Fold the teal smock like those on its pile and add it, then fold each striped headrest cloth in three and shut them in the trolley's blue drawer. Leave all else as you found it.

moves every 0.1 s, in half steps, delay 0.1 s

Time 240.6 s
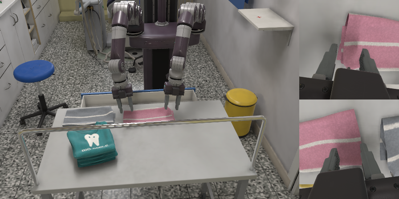C534 R468710532514597481401512491042e465607596 L524710538490597479401488491045e545612604

R500496496
hold
hold
L502498502500500500500
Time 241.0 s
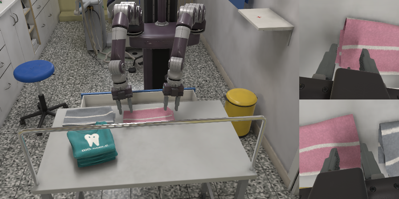C534 R468710532514597480401512491042e465607595 L524709537490597478401488491045e545613604

hold
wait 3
R502504502 L502504502
R500510502500500502500 L500510500500500498503
R500514502500500504500 L500516500
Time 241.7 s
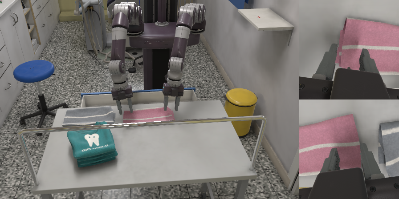C534 R468711532514597481401512491042e466608595 L524710537490597478401488491045e545615604

R500516502 L500518502500500498500
R500518502 L500518502500500498500
R498516502500500502500 L500518502
R500514502 L502514502498500498500
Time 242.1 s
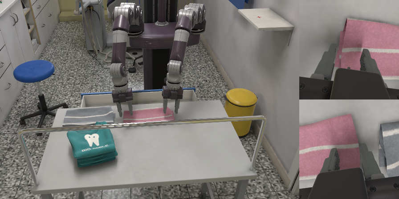C534 R468716532512597481401510491042e466611594 L523715537492597479401490491048e544618603

R502512502 L502514504
R502512504 L502512502
R500512504 L502510502
R500510502 L502508502
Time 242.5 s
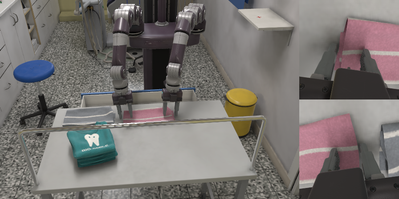C534 R468719532511597481401510491042e466613593 L523718537493597479401491491048e543621603

R502506502 L500508502
hold
hold
hold
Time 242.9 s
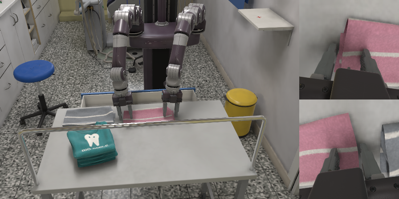C534 R468720532511597480401510491042e466614593 L523719537493597478401491491048e543622603

R504500500500500500496 L500502502500500502494
R506500500500500498492 L496502502500500504490
R506500502 L494502502500500506500
R506500502500500496495 L494502502500500506492
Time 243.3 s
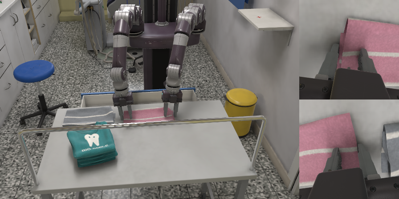C534 R468720532512597481401510491034e466614593 L523719537492597478401490491039e544622603

R506500502500500496500 L492502501500500506500
R506500500498500494496 L492502499500500506495
R506500500498500494500 L492502499499500508500
R506500500500500494495 L494502500499500508494
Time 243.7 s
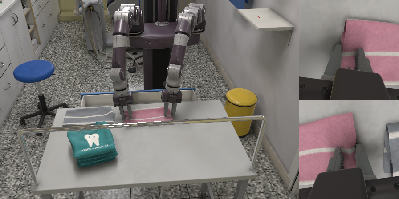C534 R469720533516597480401514491021e465615593 L521719537488597478401485491022e544622603

R506500500500500494500 L494504502499500508500
R506500500501500492496 L496502502497500510495
R506502502501500490500 L492504501499500512500
R506502502501500488495 L492504499499500514494
